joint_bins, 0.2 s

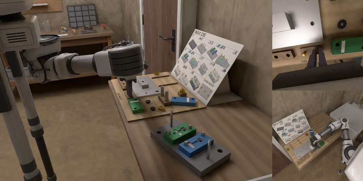R joints 54 100 -93 134 95 -80 81, 580 78 36, 0 0 -100, -2 -100 0, 9. Torso joints 613. Base. Camera 305 -868 519, 28 86 -43, 94 -33 -5

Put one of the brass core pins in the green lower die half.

129 131 136 128 136 124 127 0 128 128 128 128
